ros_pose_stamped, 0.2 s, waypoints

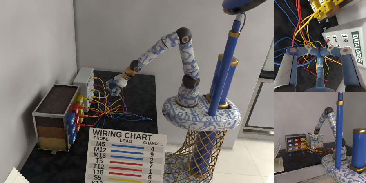R 590 -12 189, 61 -11 -79, 24 -92 32, 10, tips 0 -14 132, 9 4 130, -13 7 133. Base. Camera 678 1334 990, -17 -85 -50, -99 15 7
pose: {position: {x: 0.5901, y: -0.0124, z: 0.1893}, orientation: {x: 0.930, y: 0.166, z: 0.307, w: 0.116}}
gripper: {position: 0.0096}
thumb: {thumb_x: 0.0000, thumb_y: -0.0143, thumb_z: 0.1324}
index: {index_x: 0.0088, index_y: 0.0043, index_z: 0.1302}
middle: {middle_x: -0.0125, middle_y: 0.0068, middle_z: 0.1328}
base: {forward: 0.0000, left: 0.0000, turn_left: 0.000}

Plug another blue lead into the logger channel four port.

pose: {position: {x: 0.6262, y: -0.0603, z: 0.1737}, orientation: {x: 0.919, y: 0.163, z: 0.335, w: 0.130}}
gripper: {position: 0.0000}
thumb: {thumb_x: 0.0000, thumb_y: -0.0106, thumb_z: 0.1301}
index: {index_x: 0.0087, index_y: 0.0046, index_z: 0.1297}
middle: {middle_x: -0.0093, middle_y: 0.0029, middle_z: 0.1303}
base: {forward: 0.0002, left: -0.0001, turn_left: -0.001}
